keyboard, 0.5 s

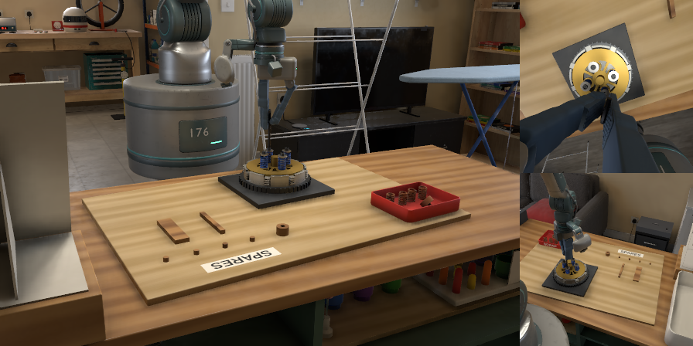R 23 267 1157, 0 100 -1, -99 1 14, 4. Base. Camera 431, 0 32 95, 100 -1 0

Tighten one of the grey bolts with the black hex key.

> d1 r1 q4 x4
